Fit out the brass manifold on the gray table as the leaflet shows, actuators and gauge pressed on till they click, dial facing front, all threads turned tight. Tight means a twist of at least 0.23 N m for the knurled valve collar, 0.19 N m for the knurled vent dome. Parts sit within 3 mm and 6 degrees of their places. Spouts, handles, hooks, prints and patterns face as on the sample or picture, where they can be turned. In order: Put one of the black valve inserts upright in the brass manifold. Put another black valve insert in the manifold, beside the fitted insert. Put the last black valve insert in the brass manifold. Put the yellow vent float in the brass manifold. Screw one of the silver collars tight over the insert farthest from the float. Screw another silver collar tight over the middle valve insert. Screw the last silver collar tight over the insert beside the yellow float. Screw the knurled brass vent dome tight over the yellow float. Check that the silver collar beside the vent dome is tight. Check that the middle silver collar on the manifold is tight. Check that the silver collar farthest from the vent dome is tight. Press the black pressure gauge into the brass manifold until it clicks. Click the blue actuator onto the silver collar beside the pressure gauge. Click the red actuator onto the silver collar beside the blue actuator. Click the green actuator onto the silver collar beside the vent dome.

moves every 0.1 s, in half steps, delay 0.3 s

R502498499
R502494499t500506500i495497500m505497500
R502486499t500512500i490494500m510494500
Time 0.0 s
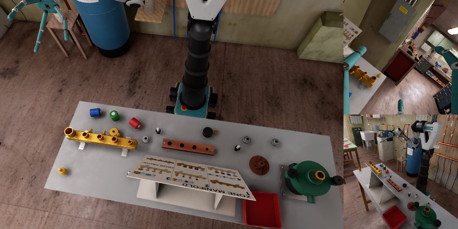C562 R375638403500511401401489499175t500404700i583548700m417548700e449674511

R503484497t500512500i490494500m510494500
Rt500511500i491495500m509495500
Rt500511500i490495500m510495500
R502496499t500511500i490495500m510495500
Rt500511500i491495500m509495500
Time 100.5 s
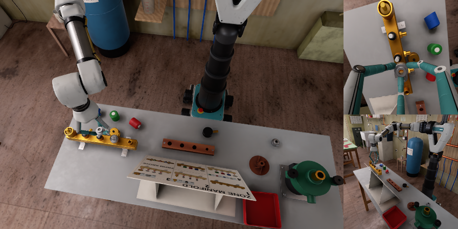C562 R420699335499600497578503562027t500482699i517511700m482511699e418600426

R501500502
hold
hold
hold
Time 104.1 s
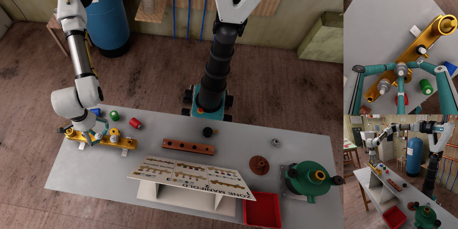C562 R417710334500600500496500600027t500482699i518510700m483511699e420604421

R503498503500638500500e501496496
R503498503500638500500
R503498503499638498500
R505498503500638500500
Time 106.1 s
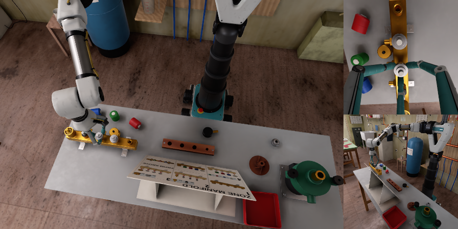C562 R417710335500600501425500433027t500481700i517510699m482510699e420604421

R501496502501636502500t501512497i483491494m515491494
R501498502501636502500t501512497
R501498502500638500500t501513497e501504496
R501498504500632500500t501510498i487493496m512493496
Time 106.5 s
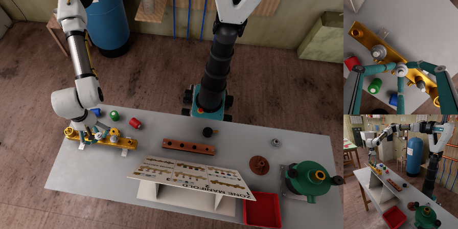C562 R417710335500600501402500520027t500481699i517510699m482510699e420604421

R503498503500596500500t500503499i496497499m504498499
R503498503501546502500t500499500i501500500m500501500
R503498503501474502500i501501500m499501500
R503498501500414500500t500499500i501501500m498501500e503498495
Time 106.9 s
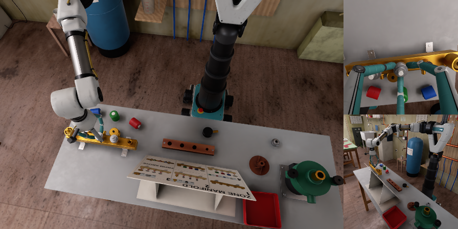C562 R417710335501600500438500579028t500480700i517510699m482510699e420605421

R503498501500378500500t500498500i502501500m498501500
R503496501500364500500t500494500i505503500m495503500
R503496503500362500500t500494499
R503498503500362500500i503502500e501502497
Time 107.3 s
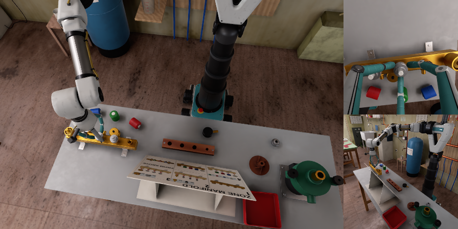C562 R417710335500600501419500559033t500477700i520511700m480511699e420604421

R503498501498362501500t500499500
R503496501498362501500e501496496
R503496501500362500500
R503496503500362500500
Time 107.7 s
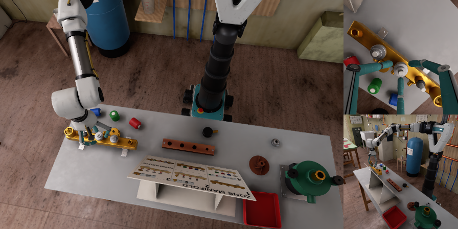C562 R417711335500600501400500490043t500472699i524514700m475514699e420605421

R503498503500362500500
R503498503500362500500e501498497
R503496501500362500500
R502496499498362501500
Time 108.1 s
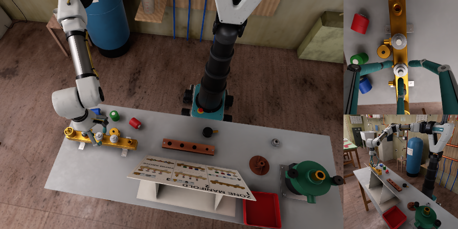C562 R417710335500600500441500420043t500472700i524514700m475514699e420604421

R503498501500362500500
R503498503500362500500e501502497
R503496503500362500500
R503496501498362501500
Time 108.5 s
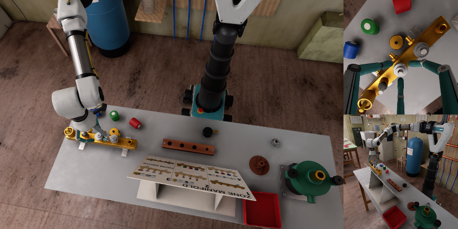C562 R417710334500600500520500402043t500472700i524514700m475514699e420604421

R503498501498362501500e501498497
R503498501498362501500
R503496501499362503500
R503496503501362502500
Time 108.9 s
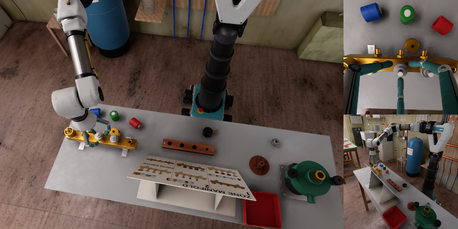C562 R417711335500600500586500448043t500472700i524514700m475514699e420604421

R501496504501362502500e501504497
R503496501500362500500
R503496501500362500500e502498493
R503496501500362500500t500503500i497498500m502499501
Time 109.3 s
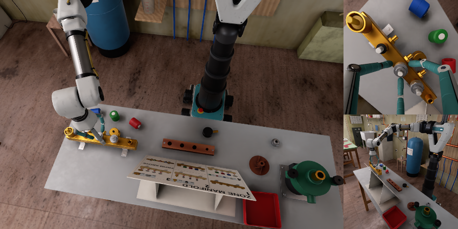C562 R417711335500600500596500529043t500472700i524514700m475514699e420604422

R503496501498362501500t500506500i495497500m504498501
R503496501498368501500e501498497
R503498503498408501500t500505500i495497500m505497500
R503498503500452500500t500505500i495497500m505497500
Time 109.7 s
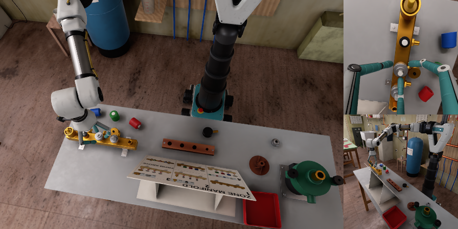C562 R417711335501600500543499590040t500474700i523513700m476514700e420604421

Rt500506500i495497500m505497500
Rt500502499i497498499m503499499
Rt500509497i489493496m511494496
R503498501500508500500t500515494i481488492m519490492
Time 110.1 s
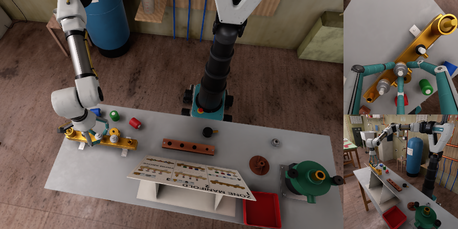C562 R417711335501600500494500600030t500479700i518511700m481511700e420604421

R503498501500546500500t500520493i476485490m523487490
R503496501500590500500i477486490m523487491
R503496503500622500500t500512497i483490494m515490495
R503496503500634500500e500502500
R503496503500638500500
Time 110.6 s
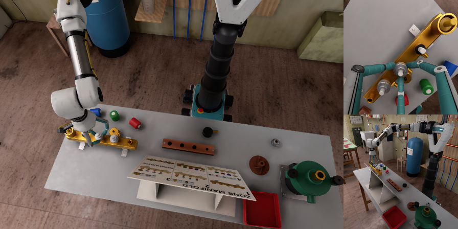C562 R417711335501600500501500600027t500481699i517510700m483511699e420604421

R503496501500638500500t500514496i482490493m516490494
R503498501500638500500t500513496i483490493m515490494e501500497
R503498501500638500500t500514496i482490493m516490494
R503496501500638500500i481489492m518489493
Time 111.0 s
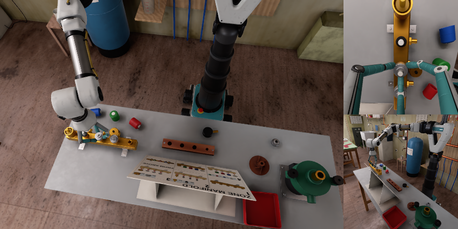C562 R417711335501600500569500572027t500480699i517510700m483510699e420604421

R503496501500638500500
R503496501500638500500t500516494i478488491m519487492e501502497
R503496501500638500500t500517494i477487491m521487492
R503496501500636500500t500518494i476486490m522486491
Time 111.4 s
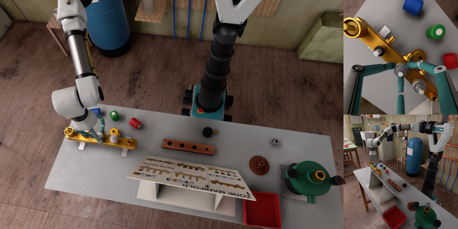C562 R417711335500600499600500497027t500480699i517510700m483510699e420604422

R503496501500636500500e502502493
R503496501500638500500
R503496501500638500500
R503496501500638500500e503500495
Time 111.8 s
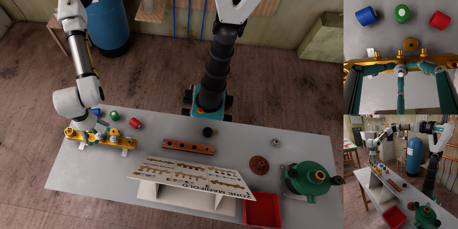C562 R417711335500600500565500424027t500481699i517510699m483510699e420605422

R503496501500638500500
R503496501500638500500t500515496i480489493m518488493
R503496501500638500500t500516495i478488491m519487492e503500495
R503496501500638500500t500512497i483491494m515490495
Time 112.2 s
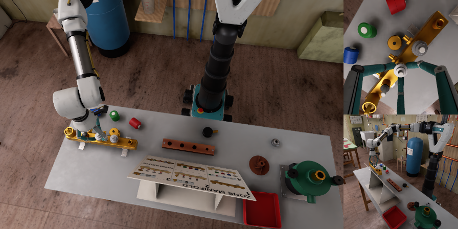C562 R417711335499600500478500402027t500481699i517510699m483510699e420604421

R503496501500638500500t500513496i482490493m516490494
R503496501500638500500i483491494m515491494
R503496503500632500500t500515496i481489493m518489493e501500497
R503496503500606500500t500513496i484490494m516490494
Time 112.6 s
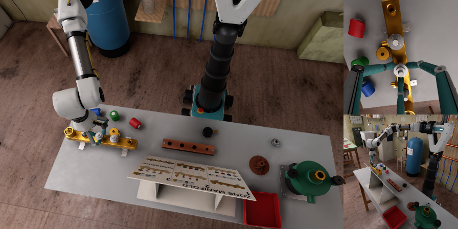C562 R417711335500600501419500441027t500480699i517510699m482510699e420604421

R503496503500576500500
R503496501500556500500i483490494
R503496501500548500500
R503496501500546500500
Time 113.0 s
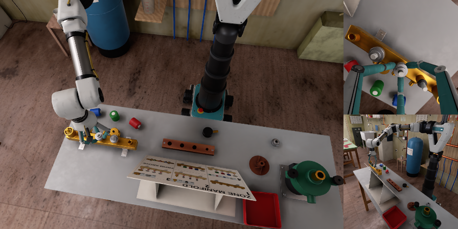C562 R417711335500600501401500515027t500480699i517510699m482510699e420604421

R503496503498544501500
R503496503498544501500
R503496503500546500500
R503496501500546500500
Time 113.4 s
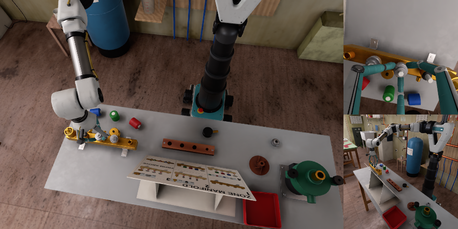C562 R417711335501600501411500546027t500480699i517510699m482510699e420605421

R503496501500546500500e502496493
R503496501500544500500
R503496501500542500500t500509498i487493496m512492496
R503496501500534500500t500503499i496498499m504497499
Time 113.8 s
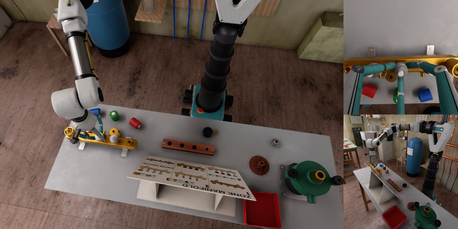C562 R417711335501600500427500568027t500480699i517510699m482510699e420605421

R503496503500514500500t500499500i501500500m499500500
R503496503500464500500t500499500i501500500m499501500
R503496501501412502500t500498500i501501500m498501500
R503496501501378502500t500498500i502501500m498501500
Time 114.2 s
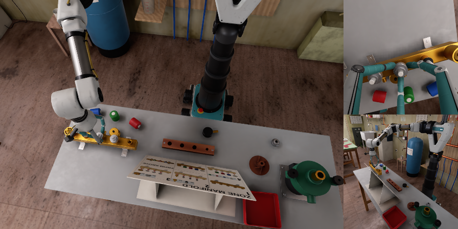C562 R417711335501600500447500585028t500480699i517510700m482510699e420605421

R503498503500366500500t500495500i505503500m496503500e502500493
R503498503500362500500
R503496503498362501500
R503496501498362501500t500499500e501500496
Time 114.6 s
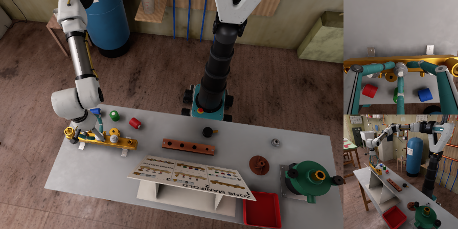C562 R417711335500600501413500550034t500477699i520512700m479512700e420605421

R503496503500362500500t500499500
R503496501500362500500
R503498501500362500500
R503498503500362500500e501498497
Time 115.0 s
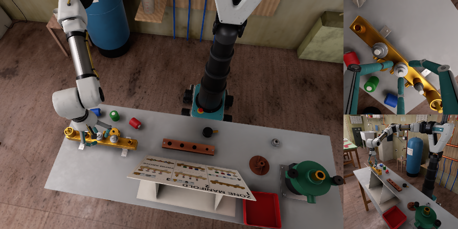C562 R417711335500600500402500480042t500473699i524514700m476514700e420605421

R503496501500362500500
R503496501500362500500
R503498503500362500500
R501498504498362501500e499504498
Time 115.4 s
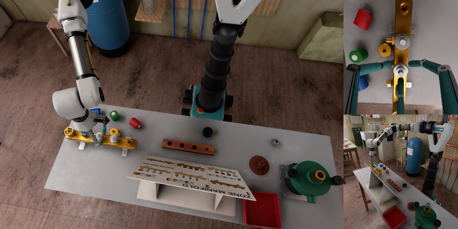C562 R417711335500600500449500414043t500472699i524514700m476514700e420605421

R501496502498362501500
R503494501498362501500
R503496503501362502500e502500493
R503498503501362502500
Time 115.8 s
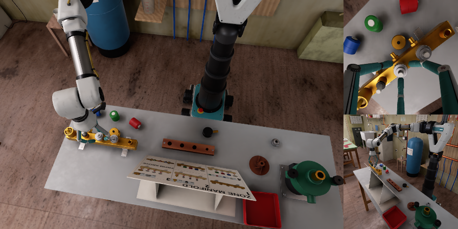C562 R417711335500600500530500404043t500472699i524514700m476514700e420605421

R503496501500362500500
R503498501500362500500e503498495
R503498501500362500500
R503496501498362501500
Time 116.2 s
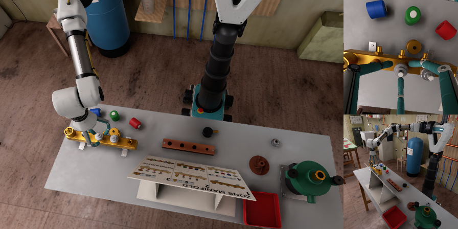C562 R417711335500600500591500458043t500472699i524514700m476514700e420604421

R503496503498360501500
R503496503498360501500e501502496
R503498503500362500500t500502500i497498500m503498500
R503496501500362500500t500505500i495497500m505497500
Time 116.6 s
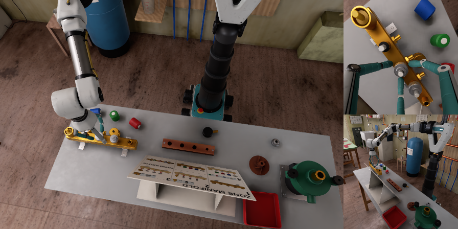C562 R417711334501600500592499538043t500472699i524514700m476514700e420604421

R503498501501370502500
R503496501498408501500t500505500i495497500m505497500
R503496501498452501500t500505500i495497500m505497500
Ri495497500m505497500
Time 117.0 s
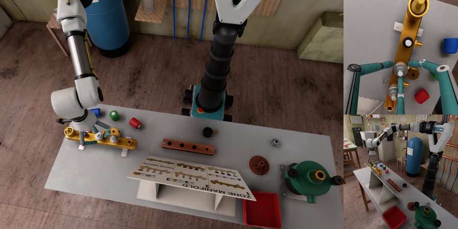C562 R417711335501600500533499594037t500474699i521513700m479512700e420604421

Rt500503499i495496498m506497498
Rt500509496i487491494m515492494
R503498501500508500500t500517494i478486490m523488490e502496493
R503496501500546500500t500522492i471482487m530484487e502496493
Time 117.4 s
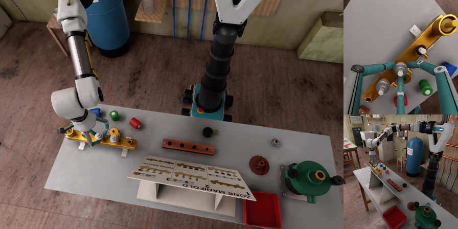C562 R417711335501600500493500600030t500479700i518511701m481510701e420605421

R503496501500592500500m530484487
R503496501500624500500t500522493i471483487
R503496501500636500500m529483487e501502497
R503496503500638500500t500521493i470483487
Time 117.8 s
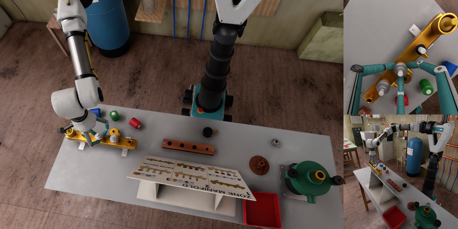C562 R417711335501600500500500600027t500480698i517510699m483510699e420604421

R503496503500638500500
R503496503500638500500e501500496
R503496501500638500500
R503496501500638500500
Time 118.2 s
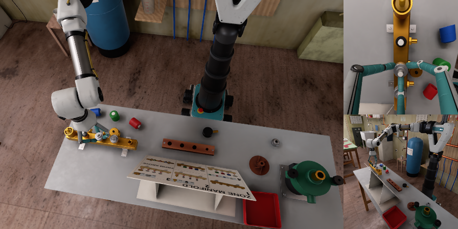C562 R417711335501600500570500571026t500481698i517510699m483510699e420604421

R503496501500638500500
R503496501500638500500e501500497
R503496501502638499500
R503496501500638500500
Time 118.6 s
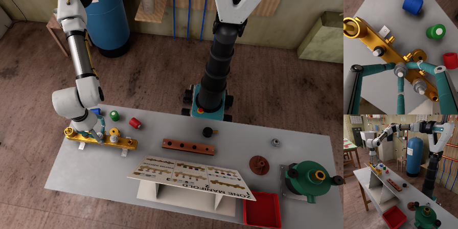C562 R417711335500600499600500497026t500480698i517510699m483510699e420604421

R503496501500640500500
R503496503500640500500e501500497
R503496501500638500500
R503496501500638500500m529482486
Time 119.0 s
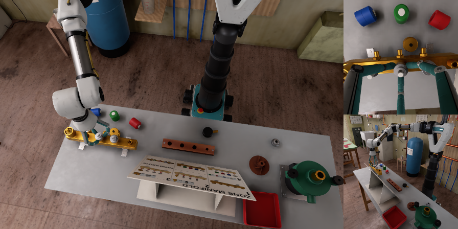C562 R417711335500600500565500424026t500480698i517510699m483510699e420604421

R503496501500638500500
R503496501500638500500e503500495
R503496501500634500500i469484487m529482487
R503496501500614500500
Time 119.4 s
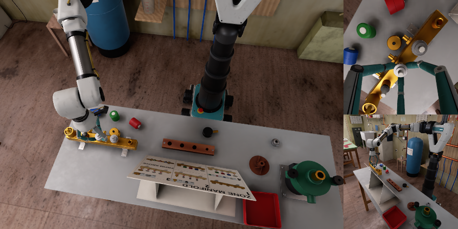C562 R417711335499600500487500401026t500480698i517510699m483510699e420605421

R503496501500590500500
R503496501500572500500
R503496501500562500500
R503496501500548500500
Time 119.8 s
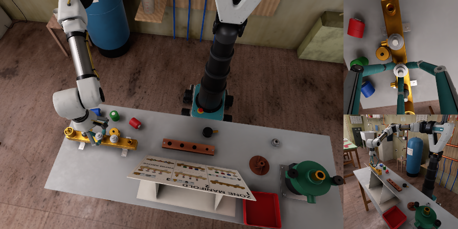C562 R417711335499600500420500440026t500480698i517510699m483510699e420605421

R503496501500534500500
R503496501500524500500e502496493
R503494501500522500500
R503494501500520500500
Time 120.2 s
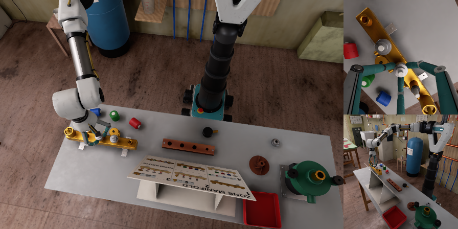C562 R417711335500600501403500475026t500480698i517510699m483510699e420605421

R503496501500520500500
R503496501500520500500
R503496501500522500500
R503496501500522500500i469485486
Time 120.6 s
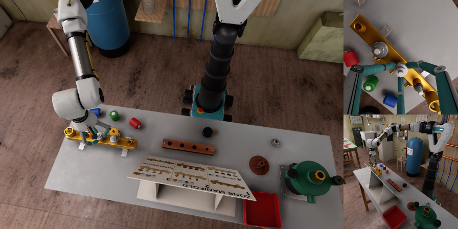C562 R417711335500600501401500489026t500480698i517510699m483510699e420605420

R503494501498522501500
R503494501498520501500
R503494501500520500500i468486486m528481486
R503496501500522500500
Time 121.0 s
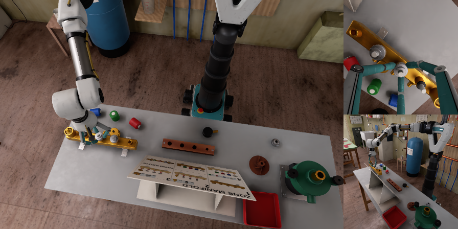C562 R417711335500600501400500502026t500480698i517510699m484510699e420605420

R503496501500522500500
R503494501500522500500
R503494501500522500500t500521493m527480486
R503496501500522500500
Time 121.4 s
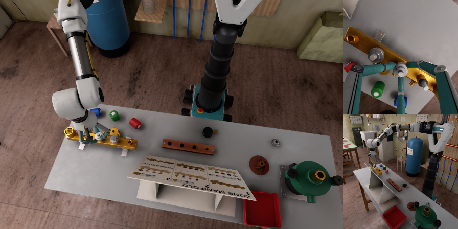C562 R417711335500600501401500514026t500480698i517510699m484510699e420605421

R503496501500522500500
R503494501500520500500
R503496501500496500500i467488486m527479486
hold
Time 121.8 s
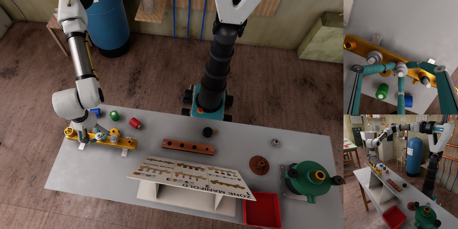C562 R417711335500600501404500528026t500480698i517509699m484511699e420605421

hold
hold
hold
Rt500514496i478491492m518486492
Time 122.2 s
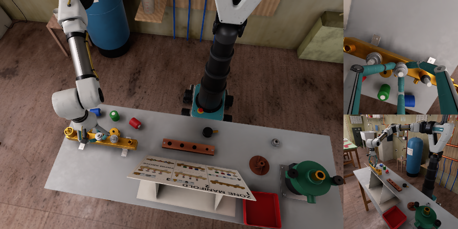C562 R417711335500600501404500529026t500480698i517510699m484510699e420605421

Rt500503499i495498499m504497499
R503494503t500499500i501500500m499500500
Rt500499500i501501500m499500500
Rt500498500i501501500m499500500
Rt500498500i501501500m498501500
Rt500495500i505503500m495503500
hold
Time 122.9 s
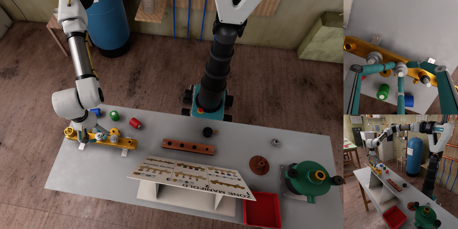C562 R417711335500600501404500528032t500478699i519511700m481511700e420605421

Rt500497501
Rm499500500
hold
hold
Rt500499500
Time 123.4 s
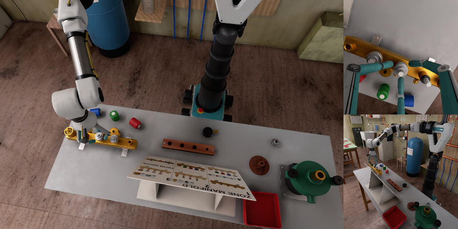C562 R417711335500600501404500528043t500473699i524514700m476514700e420605421

R503498501500502500500
R503496501
R503490501
R505478503
R509458503497496503500
R516438503493492504500
R527418504490484508500
